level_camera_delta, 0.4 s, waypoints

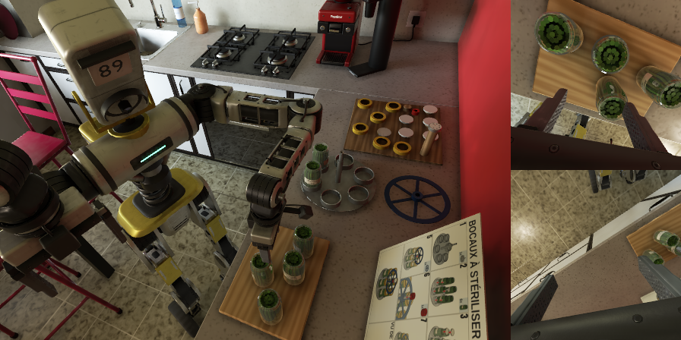R -317 427 229, 0 100 0, 69 0 72, 110. L -30 682 390, 0 100 1, -28 1 -96, 76. Base. Camera 1725, -7 73 68, 99 10 0

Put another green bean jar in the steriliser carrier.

R500500500500500500500 L469499473499504500500 B500500500
